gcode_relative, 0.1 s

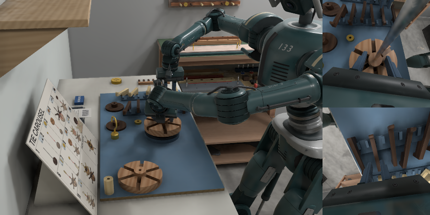R 361 -393 70, -1 -5 -100, 99 -10 0, 22. L 446 -166 83, -23 -65 -73, -94 35 -1, 52. Base. Camera 759 1068 756, -22 -87 -44, -97 24 1

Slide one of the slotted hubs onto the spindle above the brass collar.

T2 G91 G1 X0.0 Y0.0 Z0.0 A0.0 B0.0 C0.0 S52.4
